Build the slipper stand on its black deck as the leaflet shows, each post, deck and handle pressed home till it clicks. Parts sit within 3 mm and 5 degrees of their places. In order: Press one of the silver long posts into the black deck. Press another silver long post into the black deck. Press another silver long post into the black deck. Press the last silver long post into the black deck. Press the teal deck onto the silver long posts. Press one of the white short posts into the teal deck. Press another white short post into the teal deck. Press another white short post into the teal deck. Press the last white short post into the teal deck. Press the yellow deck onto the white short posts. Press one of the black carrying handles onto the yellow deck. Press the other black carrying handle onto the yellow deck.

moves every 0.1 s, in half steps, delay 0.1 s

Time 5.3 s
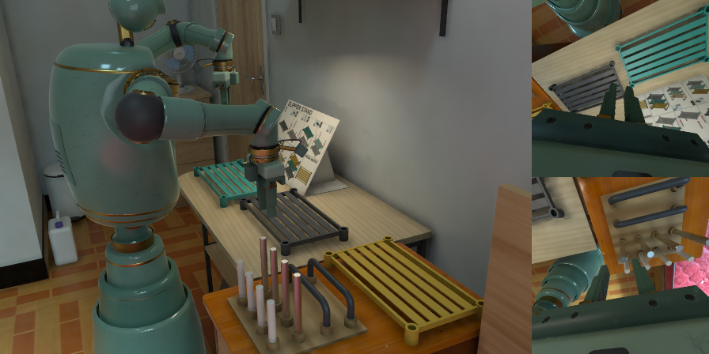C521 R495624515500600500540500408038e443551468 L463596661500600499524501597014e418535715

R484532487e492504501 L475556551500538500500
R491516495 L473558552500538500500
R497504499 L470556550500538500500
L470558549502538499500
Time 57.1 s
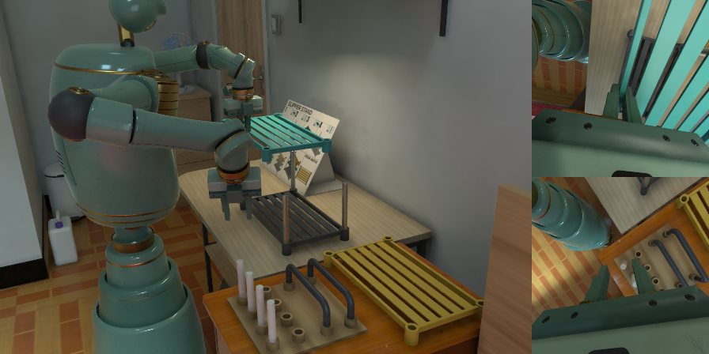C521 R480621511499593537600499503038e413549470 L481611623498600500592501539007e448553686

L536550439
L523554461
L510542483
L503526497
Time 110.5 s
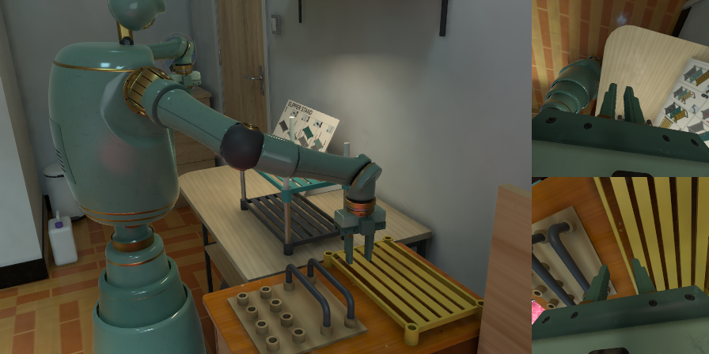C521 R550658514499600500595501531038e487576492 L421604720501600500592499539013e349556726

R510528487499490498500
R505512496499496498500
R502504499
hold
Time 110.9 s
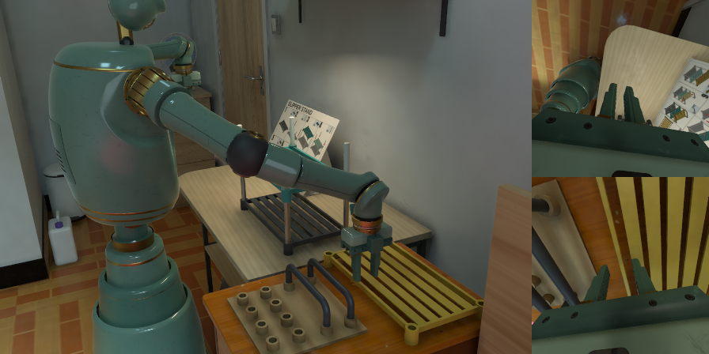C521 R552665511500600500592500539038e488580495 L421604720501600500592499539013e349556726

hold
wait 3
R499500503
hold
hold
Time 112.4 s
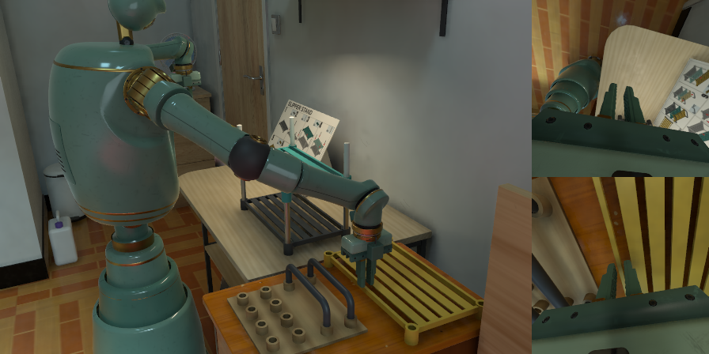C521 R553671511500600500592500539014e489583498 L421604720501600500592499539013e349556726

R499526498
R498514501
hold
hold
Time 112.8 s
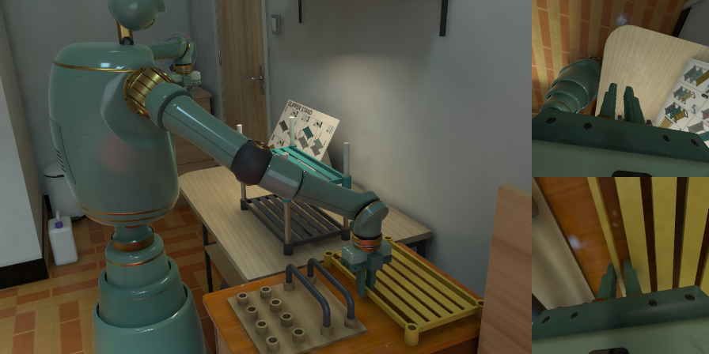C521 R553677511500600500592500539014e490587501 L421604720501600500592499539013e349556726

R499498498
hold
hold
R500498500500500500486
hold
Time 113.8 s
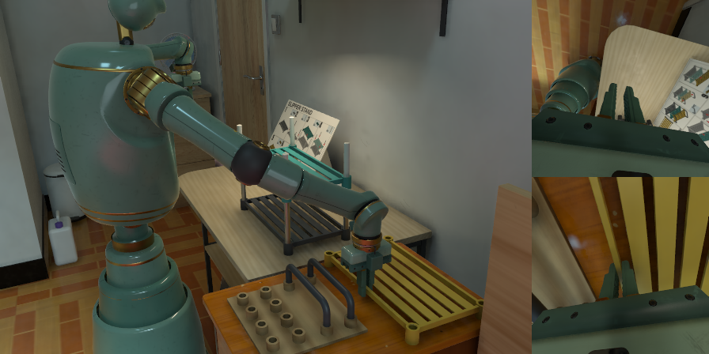C521 R553676511500600500592500539008e490587501 L421604720501600500592499539013e349556726

R500452500
R500432500e495460470
R501412502e493446466
R499398503
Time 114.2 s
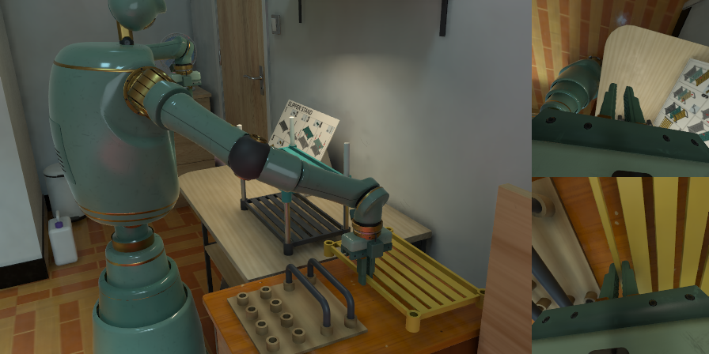C521 R553666511500600499592501539008e489581496 L421604720501600500592499539013e349556726

R499388503
R498386505
R497384510
R494386513
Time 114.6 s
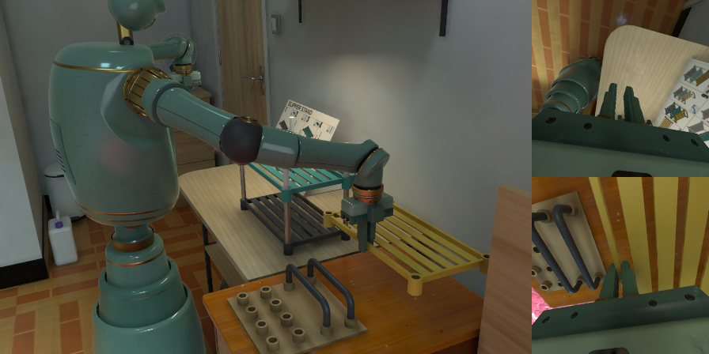C521 R552643511500600499592500539008e486570489 L421604720501600500592499539013e349556726

R491386516
R487386522
R484388530
R478392537
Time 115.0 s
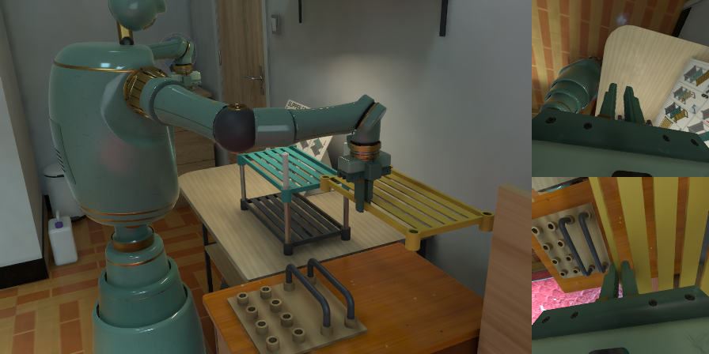C521 R550619515500600499592500539008e484563486 L421604720501600500592499539013e349556726

R473398545
R466406556
R462414567
R455424578
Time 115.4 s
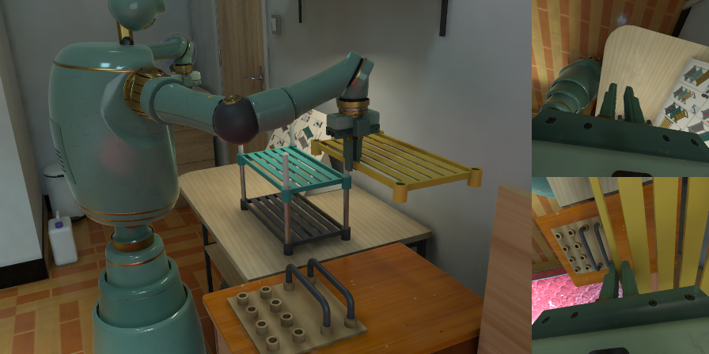C521 R544598524500600499592500539008e484559487 L421604720501600500592499539013e349556726

R451436584
R445448590
R444458591e522470523
R441466594e524462527
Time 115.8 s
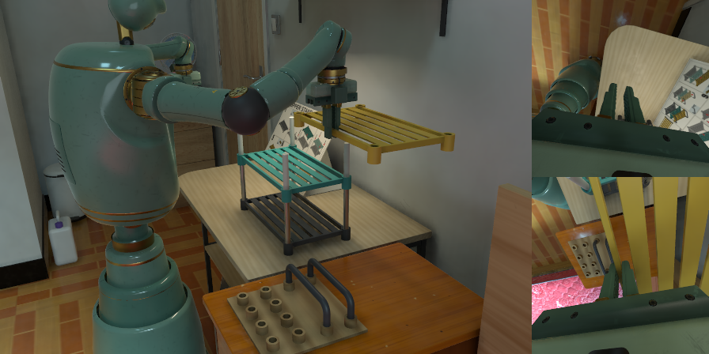C521 R533584541500600498592501539008e489556491 L421604720501600500592499539013e349556726

R438474598e528462534
R438484600e531470541
R440488599e534472549
R438494598e531474557
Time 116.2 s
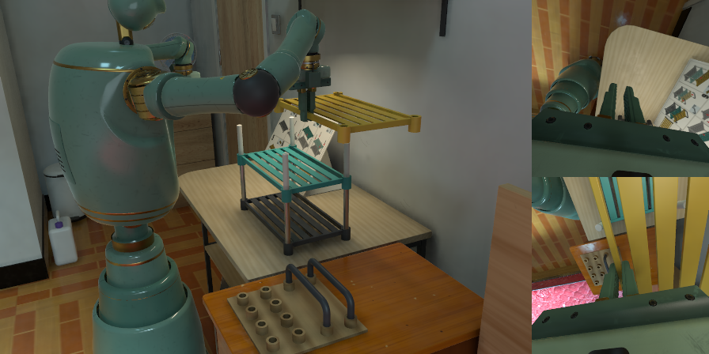C521 R520580561500600498592501539008e495548499 L421604720501600500592499539013e349556726

R436500599
R438506598
R439512597501498497500
R439520595
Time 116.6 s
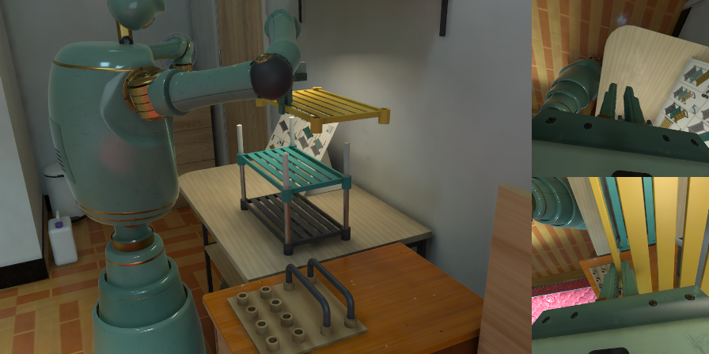C521 R507580581499600498592501539008e502543513 L421604720501600500592499539013e349556726

R441528594
R446536586
R454546570
R468546549
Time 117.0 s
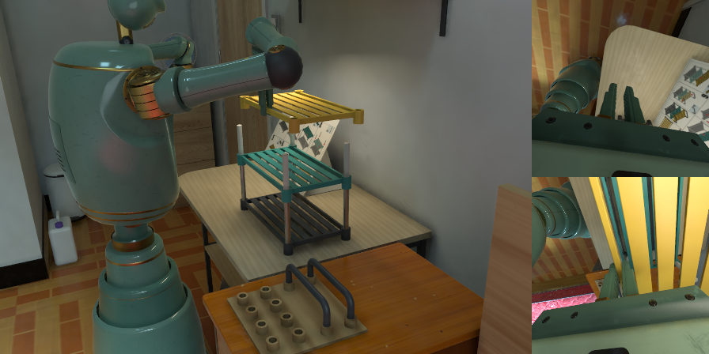C521 R495586601500600498592501540008e508542532 L421604720501600500592499539013e349556726

R482538526
R492526512
hold
hold
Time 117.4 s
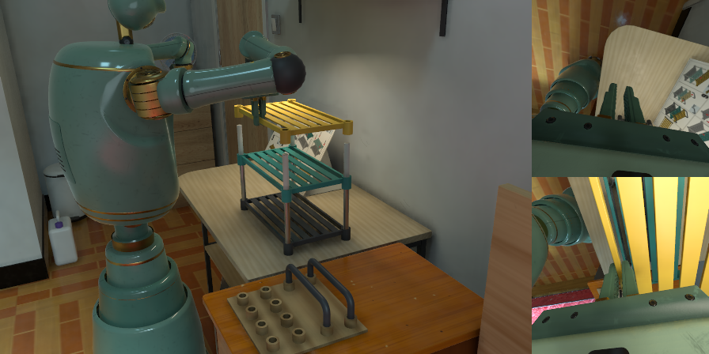C521 R490595608499600498592502540008e510547539 L421604720501600500592499539013e349556726

hold
R500510500500500496500
R502522499502500493500
R500524500e504526499
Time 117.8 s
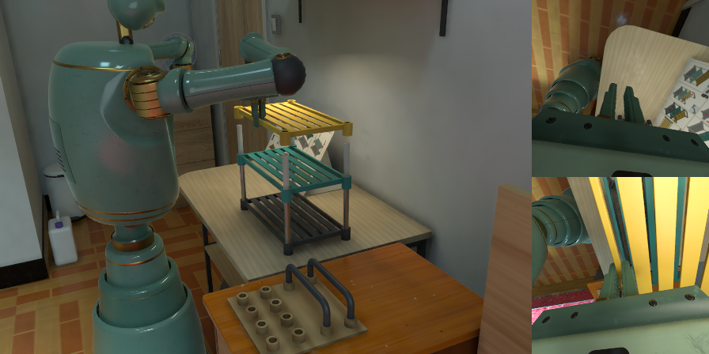C521 R490596608500600498592501540008e510548539 L421604720501600500592499539013e349556726

R500520500
R500516500
R500512500501500497500
R499514498
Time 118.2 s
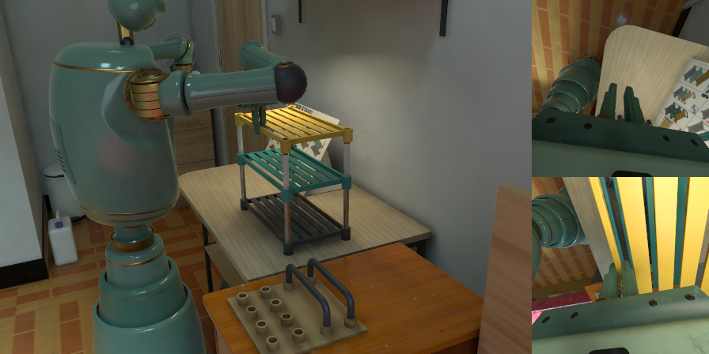C521 R490601608501600499592499540008e510552539 L421604720501600500592499539013e349556726

R499516498
R502518499
R501514502500500500500
R500508500
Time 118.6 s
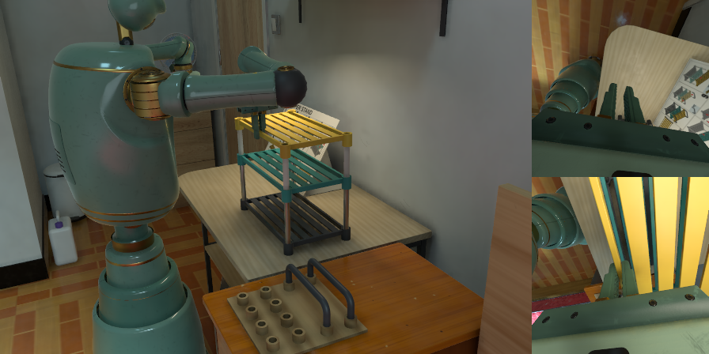C521 R490605608501600499592499540008e510555539 L421604720501600500592499539013e349556726

R499508498498500501500
R499510498
hold
hold
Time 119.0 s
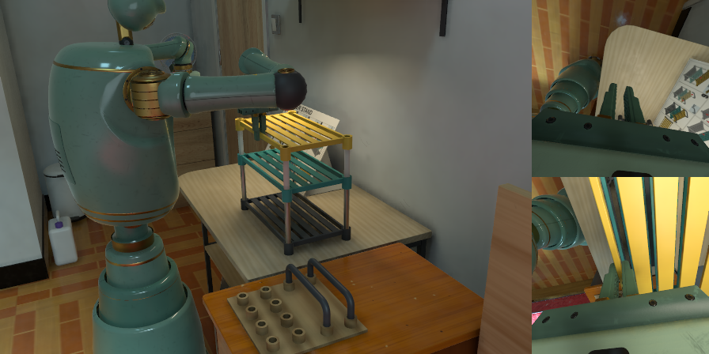C521 R490605608501600500592500540008e510556539 L421604720501600500592499539013e349556726

R500498500499500498500
hold
hold
hold
R500500500500500500514
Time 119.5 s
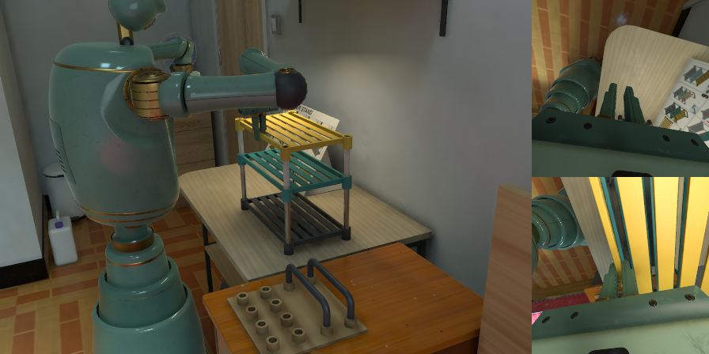C521 R490605608501600500592500540008e510556539 L421604720501600500592499539013e349556726

R500500500500500500506
hold
hold
R500494500
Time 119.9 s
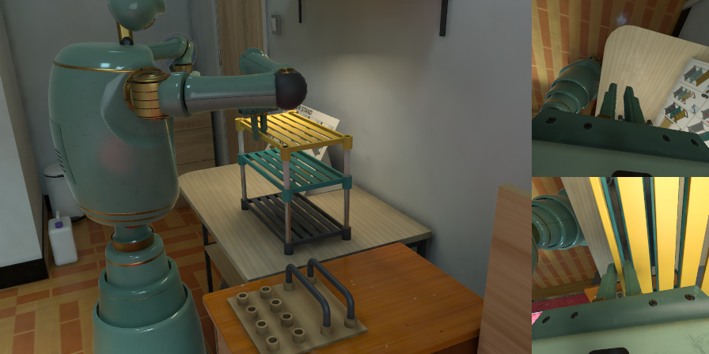C521 R490606608500600500592500540014e510556539 L421604720501600500592499539013e349556726

R499480498498500501500
R497460499
R497434499
R501420491
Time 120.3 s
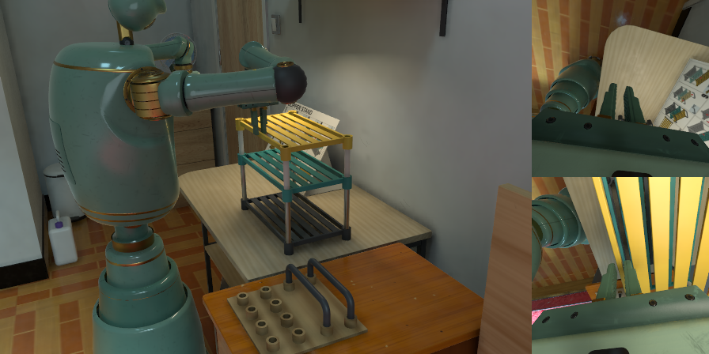C521 R490600608500600499592500540014e510552539 L421604720501600500592499539013e349556726

R505420470
R512440444
R520466419
R524490402
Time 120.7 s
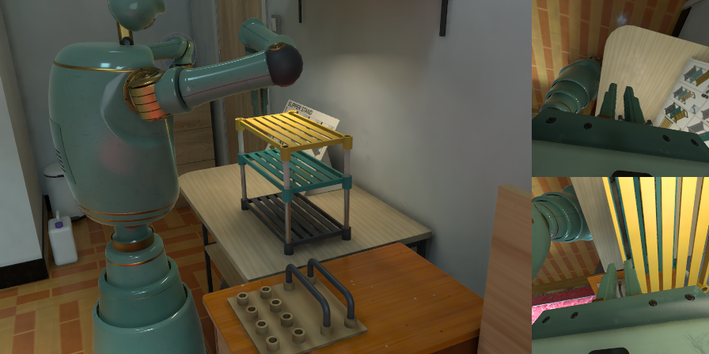C521 R492585599501600499592500540014e508541532 L421604720501600500592499539013e349556726

R526508397499500503500e471528395
R524520398e462538399
R524526398e454538400
R524530398
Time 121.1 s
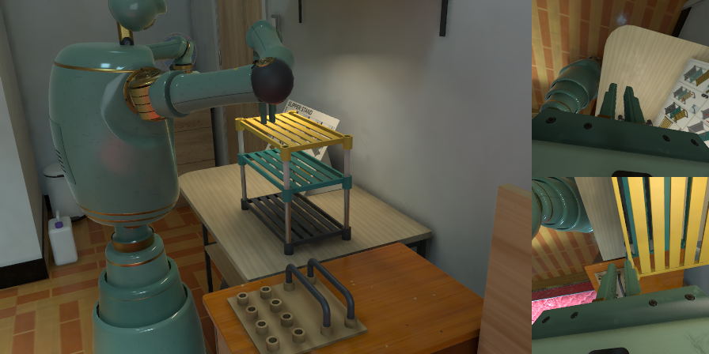C521 R498587578500600500592500540014e501546510 L421604720501600500592499539013e349556726

R524534398
R523538401
R524540402
R523542401499502498500
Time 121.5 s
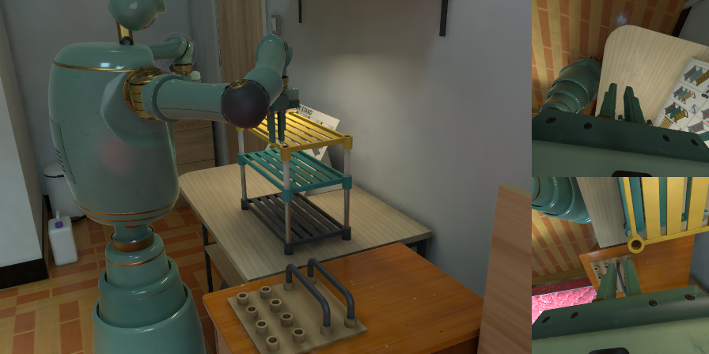C521 R503594557500600499592501540014e488553491 L421604720501600500592499539013e349556726

R524544402
R523546405
R521550406
R520552408
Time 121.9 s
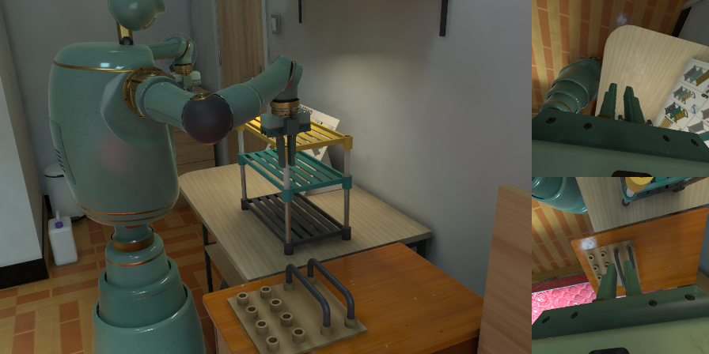C521 R509604536500600500592500539014e471556477 L421604720501600500592499539013e349556726

R520554410e447510476
R521556412500500500500
R521560417
R519566417
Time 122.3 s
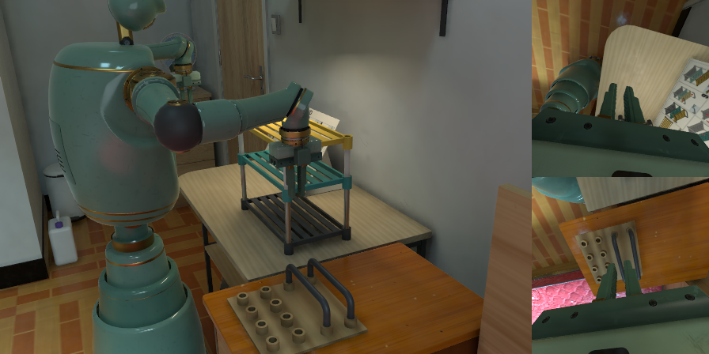C521 R513616517500600500592500539014e459557472 L421604720501600500592499539013e349556726

R517570424
R517576429
R516582438
R514586447
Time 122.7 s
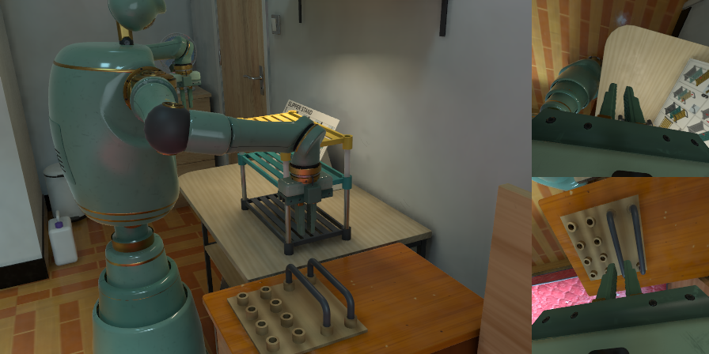C521 R518632502500600500592500539014e455558470 L421604720501600500592499539013e349556726

R509582464e519510505
R505570479e521512505
R503548490
R501530497
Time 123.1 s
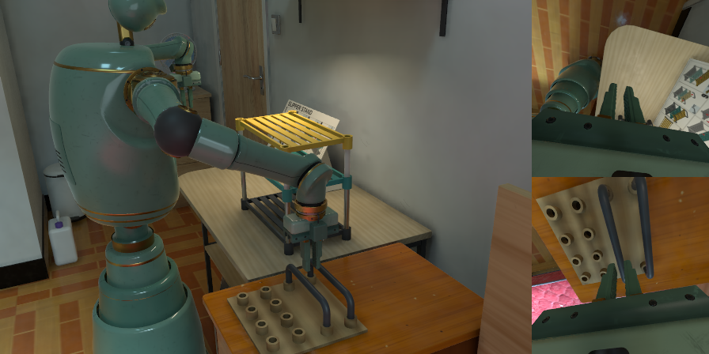C521 R519648495500600500592500539014e459560471 L421604720501600500592499539013e349557726

hold
R500502500
hold
R500500500
R498504501500500500522
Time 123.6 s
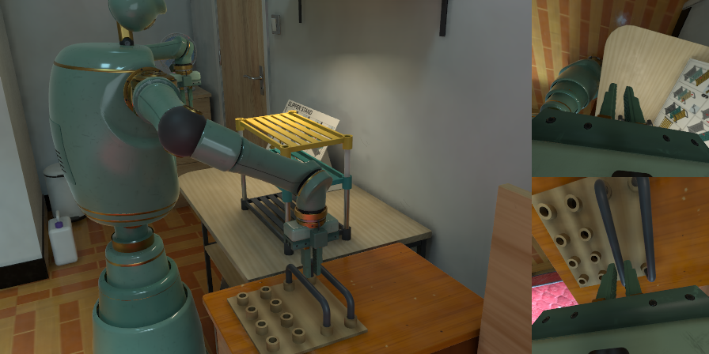C521 R520651494501600500592499539014e460560472 L421604720501600500592499539013e349557726

R496512501
R496518501
R497520499500498500500
R499526498
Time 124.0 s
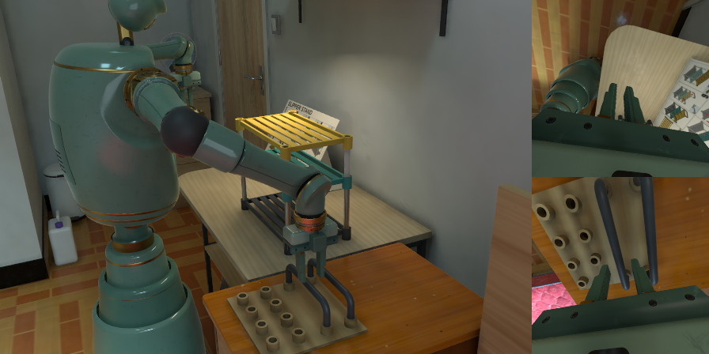C521 R519654495500600500592500539036e461560473 L421604720501600500592499539013e349557726

R499536498
R500540500
R500538500
R500530500
